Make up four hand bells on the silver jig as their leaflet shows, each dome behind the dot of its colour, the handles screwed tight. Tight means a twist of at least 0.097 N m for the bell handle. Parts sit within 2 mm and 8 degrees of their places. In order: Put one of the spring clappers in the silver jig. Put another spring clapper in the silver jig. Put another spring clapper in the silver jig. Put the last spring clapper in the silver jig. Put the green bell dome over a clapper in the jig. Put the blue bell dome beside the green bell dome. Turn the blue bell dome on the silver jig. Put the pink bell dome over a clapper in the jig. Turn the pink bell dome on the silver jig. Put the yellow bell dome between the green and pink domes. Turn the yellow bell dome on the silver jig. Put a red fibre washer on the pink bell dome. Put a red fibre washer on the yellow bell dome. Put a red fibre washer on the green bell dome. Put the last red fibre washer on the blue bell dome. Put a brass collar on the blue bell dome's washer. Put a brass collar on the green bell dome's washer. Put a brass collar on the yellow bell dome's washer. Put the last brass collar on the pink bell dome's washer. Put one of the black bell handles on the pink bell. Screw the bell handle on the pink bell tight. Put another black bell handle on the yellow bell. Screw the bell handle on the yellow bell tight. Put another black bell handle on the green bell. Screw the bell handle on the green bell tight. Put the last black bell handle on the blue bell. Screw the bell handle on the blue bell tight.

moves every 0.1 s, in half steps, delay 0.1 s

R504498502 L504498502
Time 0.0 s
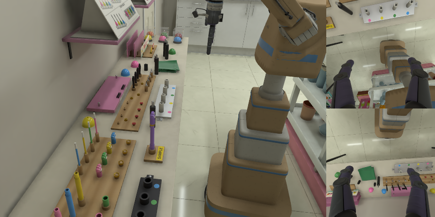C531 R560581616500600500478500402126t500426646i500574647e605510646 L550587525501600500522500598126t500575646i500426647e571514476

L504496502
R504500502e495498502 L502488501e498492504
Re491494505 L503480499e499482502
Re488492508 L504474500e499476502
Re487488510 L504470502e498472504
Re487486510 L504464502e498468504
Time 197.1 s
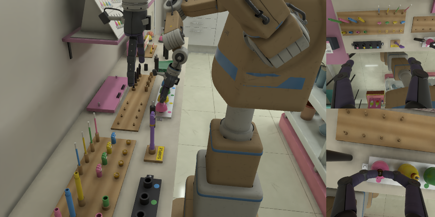C531 R500652518468595501502500600008t500487630i500511630e515559565 L484568411501600500509500600126t500575646i500426647e511494364

hold
hold
Rt500507496i500489494
R502496501t500503498i500496498
Rt500499500i500501500
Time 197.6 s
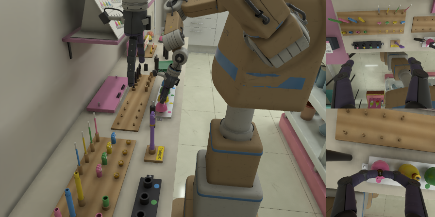C531 R500653518467595500502500600008t500487630i500511630e515560565 L484568411501600500509500600126t500575646i500426647e511494364

R501494498t500497500i500503500
R501486498t500495500i500504500
R500478504502502501500t500497500i500504500
R489470521502506501500i500503500
R474468539501512503500t500496500i500506500
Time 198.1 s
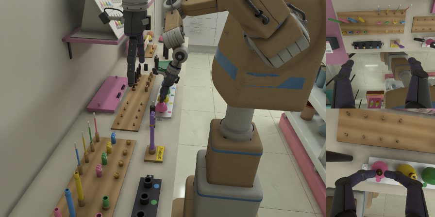C531 R499649519467594501503500600016t500483630i500515630e514558565 L484568411501600500509500600126t500575646i500426647e511494364

R461474559501516503500
R449478576501518503500t500497500
R444484582501518503500
R444490582500518504500e533480543
R442492582502518505500e525482533
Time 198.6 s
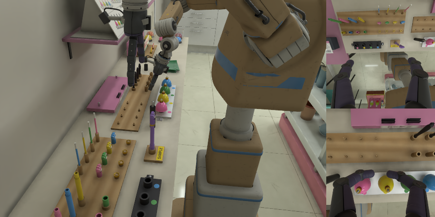C531 R488644535466594507517499599025t500479630i500520631e521551577 L484568411501600500509500600126t500575646i500426647e511494364

R443492584502518505500
R443492584500518504500
R445492581500518504500
R448494578502516505500
R452496569502514505500
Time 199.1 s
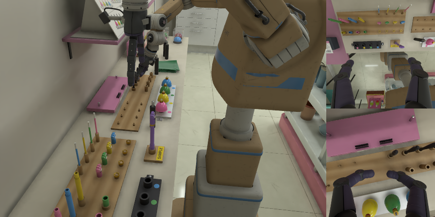C531 R471643558464593513533500594025t500479630i500521631e527548583 L484568411501600500509500600126t500575646i500426647e511494364

R462500556500514504500
R473506541501512503500
R486510522501506503500
R494510508501502503500
hold
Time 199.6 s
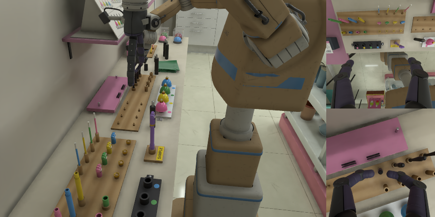C531 R461645573464592518544500590025t500479630i500521631e527549583 L483568411501600500509500600126t500575646i500426647e511494364

hold
hold
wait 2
R502496495
hold
hold
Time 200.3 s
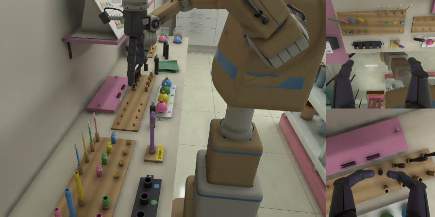C531 R461646573463591518544500590025t500479630i500521631e527550583 L484568411501600500509500600126t500575646i500426647e511494364

hold
R503508499
R504518502
R504526502
R503530499
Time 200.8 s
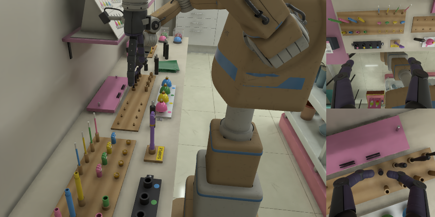C531 R461648573463591518544500590025t500479630i500521631e527551582 L484568411501600500509500600126t500575646i500426647e511494364

R503524499
R503514499t500506500i500495500
hold
R503500497i500495500
Rt500503500i500495500
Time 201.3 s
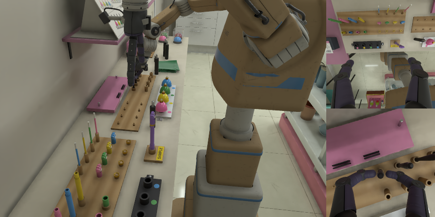C531 R461654573463591518544500590018t500483630i500517631e526555581 L484568411501600500509500600126t500575646i500426647e511494364

Ri500495500
Rt500502500i500495500
Rt500500499i500498498
Rt500503497i500493495
Rt500507495i500488492
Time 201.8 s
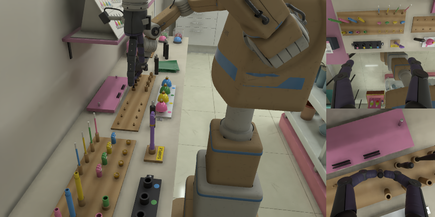C531 R462654573463591518544500590011t500485630i500513631e526555581 L484568411501600500509500600126t500575646i500426647e511494364

R503494499
R503482499t500508496i500488494
R501470498
R501460498502502501500
R505454493
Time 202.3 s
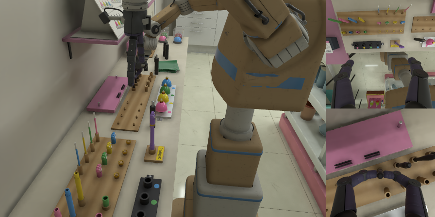C531 R462652573463591518544500590009t500486629i500511629e526553582 L483568411501600500509500600126t500575646i500426647e511494364

R518458473500502500500
R534470452
R550476432501504498500
R557482420e475490478
R558484414500504500500e468494468
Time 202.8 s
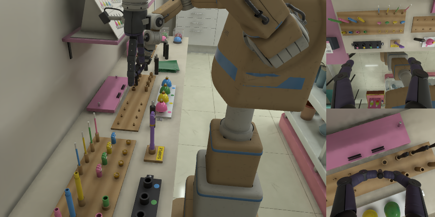C531 R467643566463591519545500589009t500486629i500511629e527549583 L484568411501600500509500600126t500575646i500426647e511494364

R561484411500504500500
R561486411501504498500
R561486411501504498500e438488427
R562486409501504498500e428468401
R560486413501504498500e432460381
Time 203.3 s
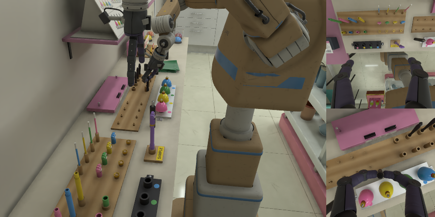C531 R484639540463591520548501588009t500486629i500511629e516547571 L484568411501600500509500600126t500575646i500426647e511494364

R555486424501504498500e447458378
R550484432501504498500e461460380
R537482451e478464405
R528480466501502498500e490466432
R516488483501502498500e497476462
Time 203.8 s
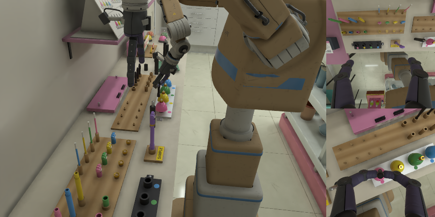C531 R497635521464591521551500586009t500486629i500511629e503537540 L484568410501600500509500600126t500575646i500426647e511494364

R508500497501502498500e499490487
Re500496500
R502500501
hold
hold
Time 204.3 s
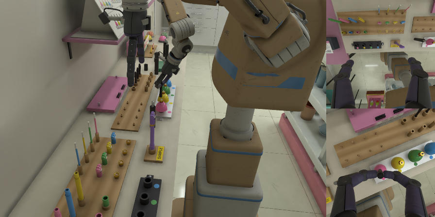C531 R499634519465591522552500586009t500486629i500511629e503534534 L483568411501600500509500600126t500575646i500426647e511494364

hold
hold
hold
R503498503
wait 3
R507500499
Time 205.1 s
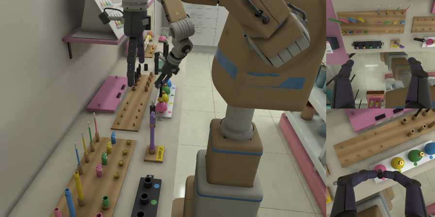C531 R499634519465591522552500586009t500486629i500511629e503534535 L483568410501600500509500600126t500575646i500426647e511494364

R511504496
R508510497
R504514500
R504512502
R502508501
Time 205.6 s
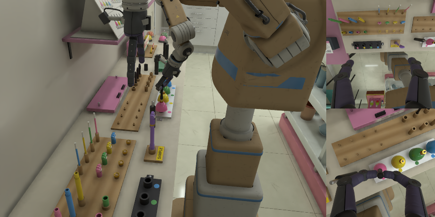C531 R500637518465591522552499586009t500486629i500511629e503536533 L483568410501600500509500600126t500575646i500426647e511494364

R502504501
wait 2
Rt500504498i500493497
R504498502t500500501i500499500
Rt500498500i500502500
R502498501498496499500t500499500i500501500
